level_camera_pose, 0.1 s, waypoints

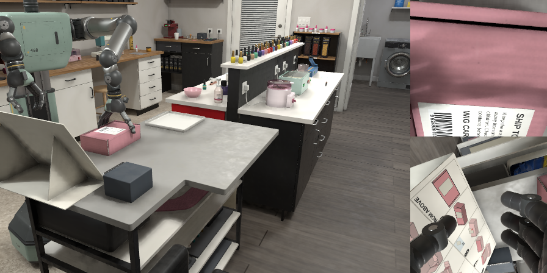R -686 379 1281, 24 95 -20, 64 0 77, 46, tips 0 -33 145, 23 31 147, 0 31 146, -23 31 147. L -392 528 1454, 1 100 -1, 91 -1 -42, 126, tips 0 85 138, 23 -85 139, 0 -85 139, -23 -86 139. Base. Camera 588, 0 36 93, 100 -1 0
R328595570524595480564500577046t500500500i500500500m500500500r500500500 L402632614501600499591499458126t500500500i500500500m500500500r500500500 B500500500

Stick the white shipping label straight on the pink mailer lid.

Rt500499500 L402633614t500492504i500504502m500504502r500502501
